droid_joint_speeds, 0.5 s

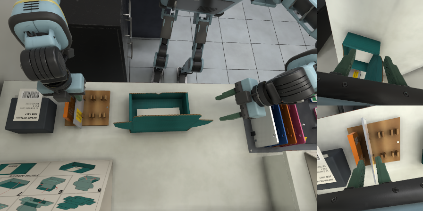R joints 139 50 -100 70 98 -95 10, 611 -414 119, 0 -1 -100, -16 99 -1, 24. L joints 131 32 -86 85 110 -72 -26, 595 71 146, 7 -50 -86, 98 20 -4, 60. Torso joints 307. Base. Camera 815 -180 724, -33 7 -94, -9 99 10

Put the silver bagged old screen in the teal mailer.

[-0.03, 0.01, 0.00, 0.01, -0.01, 0.02, 0.03, 0.78, 0.00, 0.00, 0.00, 0.00, 0.00, 0.00, 0.00, 0.45, 0.000, 0.000, 0.000, 0.000]
